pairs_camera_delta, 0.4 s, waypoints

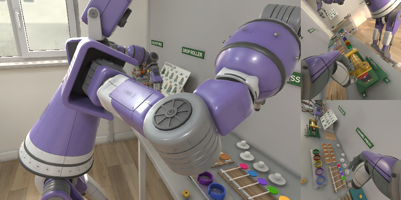R 284 6 559, 0 94 35, 50 -30 81, 37, tips 15 21 124, 23 73 125, 6 73 125, -10 40 66. L 27 -43 1315, 0 94 35, -31 -33 89, 17, tips 19 -31 123, 24 -63 125, 5 -63 125, -10 -43 56. Base. Camera 592, 1 -94 -35

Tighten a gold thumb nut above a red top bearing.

R: position x=+0 y=+0 z=+0 grip=+1 thumb thumb_x=+0 thumb_y=+0 thumb_z=+0 index index_x=+0 index_y=-1 index_z=+0 middle middle_x=+0 middle_y=+1 middle_z=+0 ring ring_x=+0 ring_y=+0 ring_z=+0 | L: position x=+0 y=+0 z=+0 rotation rx=+0.0 ry=+5.3 rz=+2.2 grip=-15 thumb thumb_x=-6 thumb_y=-28 thumb_z=-12 index index_x=-2 index_y=+14 index_z=-5 middle middle_x=+0 middle_y=+12 middle_z=-6 ring ring_x=+0 ring_y=+0 ring_z=+0 | base forward=+0 left=+0 turn_left=+0.0
